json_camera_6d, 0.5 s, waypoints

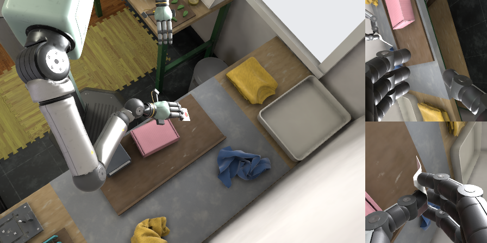R -15 -33 1426, 72 7 69, 66 -37 -65, 0, tips 0 -8 143, 23 -1 145, 0 6 146, -23 0 145. L -80 -368 1508, 6 94 32, -9 -32 94, 39, tips 0 29 145, 23 -27 147, 0 -27 147, -23 -28 147. Base. Camera 1484, 11 -34 -93
{"right": {"position": [-0.015, -0.033, 1.426], "rotation": [-0.209, -0.926, 0.314, 0.661, -0.370, -0.653], "gripper": 0.000, "thumb": [0.000, -0.008, 0.143], "index": [0.023, -0.001, 0.145], "middle": [0.000, 0.006, 0.146], "ring": [-0.023, 0.000, 0.145]}, "left": {"position": [-0.080, -0.368, 1.508], "rotation": [-0.994, 0.083, -0.066, -0.090, -0.317, 0.944], "gripper": 0.039, "thumb": [0.000, 0.029, 0.145], "index": [0.023, -0.027, 0.147], "middle": [0.000, -0.027, 0.147], "ring": [-0.023, -0.028, 0.147]}, "base": [0.000, 0.000, 0.000]}

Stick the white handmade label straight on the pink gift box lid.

{"right": {"position": [-0.006, -0.039, 1.433], "rotation": [-0.154, -0.935, 0.320, 0.643, -0.340, -0.686], "gripper": 0.000, "thumb": [0.000, -0.004, 0.142], "index": [0.023, -0.001, 0.145], "middle": [0.000, -0.001, 0.143], "ring": [-0.023, 0.000, 0.145]}, "left": {"position": [-0.080, -0.368, 1.508], "rotation": [-0.994, 0.084, -0.065, -0.088, -0.316, 0.945], "gripper": 0.038, "thumb": [0.000, 0.028, 0.144], "index": [0.023, -0.026, 0.147], "middle": [0.000, -0.027, 0.147], "ring": [-0.023, -0.027, 0.147]}, "base": [0.000, 0.000, 0.000]}
